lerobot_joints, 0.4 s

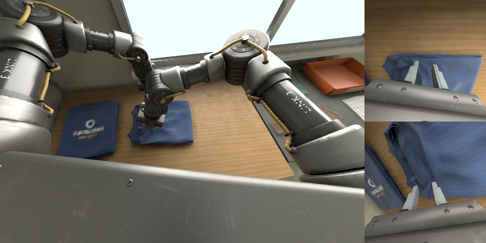R joints 92 -18 -108 93 -52 -9 19, 377 202 86, 5 37 -93, 1 -93 -37, 34. L joints 100 24 -121 95 -60 2 -20, 565 215 86, 10 0 -100, -1 -100 0, 34. Torso joints 740. Base. Head 6 60. Camera 116 8 619, 49 5 -87, 10 -99 0
{"right_j1.pos": 92.1, "right_j2.pos": -17.8, "right_j3.pos": -108.4, "right_j4.pos": 92.8, "right_j5.pos": -51.6, "right_j6.pos": -9.0, "right_j7.pos": 19.2, "right_grip.pos": 31, "left_j1.pos": 100.4, "left_j2.pos": 24.1, "left_j3.pos": -121.5, "left_j4.pos": 95.1, "left_j5.pos": -60.3, "left_j6.pos": 1.9, "left_j7.pos": -20.4, "left_grip.pos": 31, "t1.pos": 740.3, "forward.pos": 0.0, "left.pos": 0.0, "turn_left.pos": 0.0, "pan.pos": 5.8, "tilt.pos": 60.2}

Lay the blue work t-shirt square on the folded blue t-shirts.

{"right_j1.pos": 93.3, "right_j2.pos": -17.1, "right_j3.pos": -108.7, "right_j4.pos": 95.7, "right_j5.pos": -53.3, "right_j6.pos": -9.4, "right_j7.pos": 19.7, "right_grip.pos": 35, "left_j1.pos": 100.4, "left_j2.pos": 21.3, "left_j3.pos": -120.9, "left_j4.pos": 95.7, "left_j5.pos": -62.3, "left_j6.pos": 0.6, "left_j7.pos": -15.6, "left_grip.pos": 34, "t1.pos": 740.4, "forward.pos": 0.1, "left.pos": 0.0, "turn_left.pos": 0.0, "pan.pos": 5.8, "tilt.pos": 60.2}
